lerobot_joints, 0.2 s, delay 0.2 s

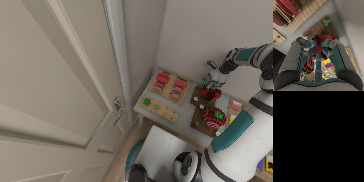R joints 1 31 98 -1 50 90, 616 -12 172, 1 -1 -100, -1 -100 1, 24, tips 0 -22 146, 22 -3 147, 11 15 147, -11 15 146, -21 -4 147. Torso joints 710. Base. Camera 1 219 831, 44 24 -87, 48 -88 0
{"j1.pos": 1.0, "j2.pos": 31.1, "j3.pos": 98.4, "j4.pos": -1.0, "j5.pos": 50.1, "j6.pos": 90.2, "grip.pos": 15, "thumb_x.pos": 0.0, "thumb_y.pos": -22.2, "thumb_z.pos": 145.5, "index_x.pos": 21.8, "index_y.pos": -2.9, "index_z.pos": 147.3, "middle_x.pos": 10.6, "middle_y.pos": 15.4, "middle_z.pos": 146.6, "ring_x.pos": -10.9, "ring_y.pos": 15.1, "ring_z.pos": 146.4, "little_x.pos": -21.0, "little_y.pos": -3.8, "little_z.pos": 146.7, "t1.pos": 710.1, "forward.pos": 0.0, "left.pos": 0.0, "turn_left.pos": 0.0}

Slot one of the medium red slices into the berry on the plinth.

{"j1.pos": 0.7, "j2.pos": 29.4, "j3.pos": 98.0, "j4.pos": -1.0, "j5.pos": 52.2, "j6.pos": 87.9, "grip.pos": 16, "thumb_x.pos": 0.0, "thumb_y.pos": -21.5, "thumb_z.pos": 146.2, "index_x.pos": 20.2, "index_y.pos": -4.8, "index_z.pos": 147.0, "middle_x.pos": 12.1, "middle_y.pos": 17.1, "middle_z.pos": 146.7, "ring_x.pos": -11.3, "ring_y.pos": 15.5, "ring_z.pos": 146.4, "little_x.pos": -21.0, "little_y.pos": -4.8, "little_z.pos": 146.7, "t1.pos": 710.1, "forward.pos": 0.0, "left.pos": 0.0, "turn_left.pos": 0.0}
